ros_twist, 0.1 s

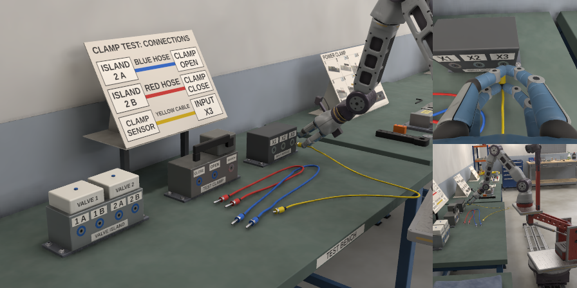R 803 -265 70, 74 -14 -66, -18 -98 0, 0, tips 18 -3 146, 18 6 148, -18 3 147, -18 -15 146. Base. Camera 185 1427 620, 47 -83 -31, -87 -49 1

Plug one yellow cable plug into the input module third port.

twist: {linear: {x: 0.040, y: -0.009, z: 0.000}, angular: {x: -0.01, y: -0.02, z: -0.04}}
gripper: {position: 0.000}
thumb: {thumb_x: 0.000, thumb_y: 0.000, thumb_z: 0.000}
index: {index_x: 0.000, index_y: 0.000, index_z: 0.000}
middle: {middle_x: 0.000, middle_y: 0.000, middle_z: 0.000}
ring: {ring_x: 0.000, ring_y: 0.000, ring_z: 0.000}
cmd_vel: {linear: {x: 0.000, y: 0.000}, angular: {z: 0.00}}
